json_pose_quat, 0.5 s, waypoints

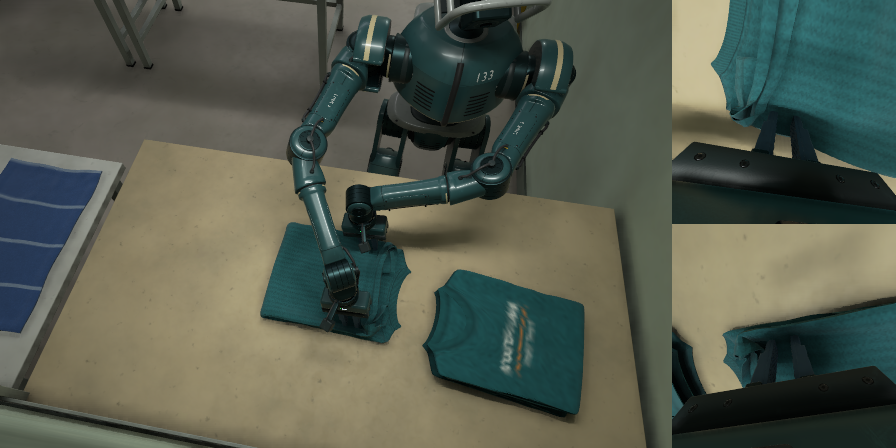R 642 -142 827, 17 19 -97, -1 -98 -19, 20. L 423 -131 827, 5 20 -98, -1 -98 -20, 20. Base. Camera 965 -121 1934, -47 -9 -88, -20 98 1
{"right": {"position": [0.642, -0.142, 0.827], "rotation": [0.095, -0.992, 0.012, -0.083], "gripper": 0.020}, "left": {"position": [0.423, -0.131, 0.827], "rotation": [0.103, -0.994, 0.008, -0.022], "gripper": 0.020}, "base": [0.000, 0.000, 0.000]}

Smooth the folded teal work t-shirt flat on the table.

{"right": {"position": [0.642, -0.140, 0.824], "rotation": [0.088, -0.993, 0.012, -0.084]}, "left": {"position": [0.423, -0.130, 0.824], "rotation": [0.095, -0.995, 0.008, -0.023]}}
